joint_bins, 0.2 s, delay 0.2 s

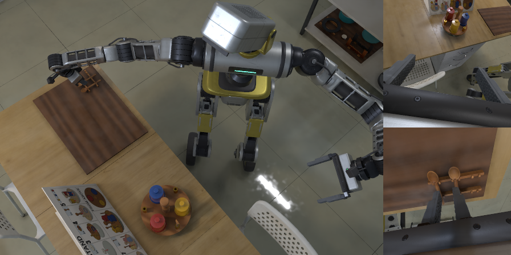R joints -33 50 69 51 -142 106 -30, -11 -692 66, -23 22 -95, -67 -74 -1, 21. L joints 59 60 -31 93 -66 89 -43, 467 249 380, 16 -75 -64, -97 -24 4, 110. Torso joints 432. Base. Camera 864 -127 1511, -43 -3 -90, -10 99 2

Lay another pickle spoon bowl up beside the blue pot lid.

126 128 131 126 127 128 125 50 128 128 128 128 128 128 128 255 128 128 128 128
